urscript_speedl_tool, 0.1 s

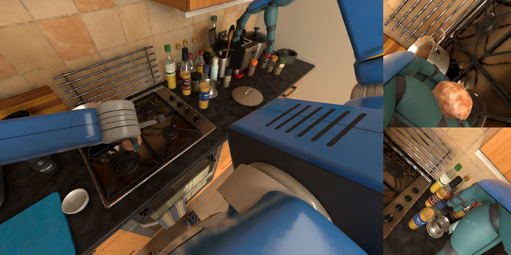R 179 182 474, 0 100 0, -66 0 75, 96, tips 15 -12 123, 21 106 124, 4 106 125. L -199 409 276, 0 100 -1, 66 0 -75, 44, tips 15 -14 125, 22 -74 126, 4 -73 126. Base. Camera 590, 0 77 63, 100 0 0

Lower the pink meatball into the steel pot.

speedl(in_tool([-0.003, 0.000, 0.001, 0.00, 0.00, 0.00]), a=5) # right
rq_move(0) # right
set_thumb([0.000, 0.000, 0.000]) # right
set_index([0.000, 0.000, 0.000]) # right
set_middle([0.000, 0.000, 0.000]) # right
speedl(in_tool([0.000, 0.000, 0.000, 0.00, 0.00, 0.00]), a=5) # left
rq_move(178) # left
set_thumb([0.000, 0.000, 0.000]) # left
set_index([0.000, 0.000, 0.000]) # left
set_middle([0.000, 0.000, 0.000]) # left
set_base([-0.009, -0.154, -0.01])
